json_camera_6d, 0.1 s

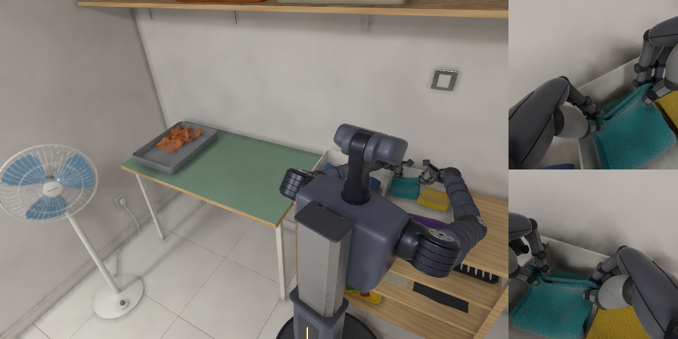R 792 52 1536, -28 52 81, 51 -64 58, 1, tips 16 35 126, 20 53 126, 3 50 127, -12 47 122, -27 49 109. L 710 31 1576, 38 74 56, -50 67 -55, 0, tips 13 -35 126, 24 -49 125, 6 -51 126, -10 -43 56, -22 -42 51. Base. Camera 1880, -9 -79 -60
{"right": {"position": [0.792, 0.052, 1.536], "rotation": [-0.816, -0.571, 0.086, 0.507, -0.637, 0.581], "gripper": 0.001, "thumb": [0.016, 0.035, 0.126], "index": [0.020, 0.053, 0.126], "middle": [0.003, 0.050, 0.127], "ring": [-0.012, 0.047, 0.122], "little": [-0.027, 0.049, 0.109]}, "left": {"position": [0.710, 0.031, 1.576], "rotation": [0.780, 0.072, -0.622, -0.500, 0.670, -0.549], "gripper": 0.000, "thumb": [0.013, -0.035, 0.126], "index": [0.024, -0.049, 0.125], "middle": [0.006, -0.051, 0.126], "ring": [-0.010, -0.043, 0.056], "little": [-0.022, -0.042, 0.051]}, "base": [0.000, 0.000, 0.000]}

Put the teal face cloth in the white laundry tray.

{"right": {"position": [0.799, 0.054, 1.548], "rotation": [-0.816, -0.572, 0.088, 0.509, -0.638, 0.578], "gripper": 0.000, "thumb": [0.017, 0.060, 0.117], "index": [0.020, 0.042, 0.121], "middle": [0.005, 0.042, 0.122], "ring": [-0.012, 0.047, 0.122], "little": [-0.027, 0.049, 0.109]}, "left": {"position": [0.714, 0.033, 1.590], "rotation": [0.781, 0.075, -0.619, -0.499, 0.671, -0.548], "gripper": 0.000, "thumb": [0.017, -0.061, 0.117], "index": [0.021, -0.041, 0.122], "middle": [0.005, -0.040, 0.120], "ring": [-0.010, -0.043, 0.056], "little": [-0.022, -0.042, 0.051]}, "base": [0.000, 0.000, 0.000]}
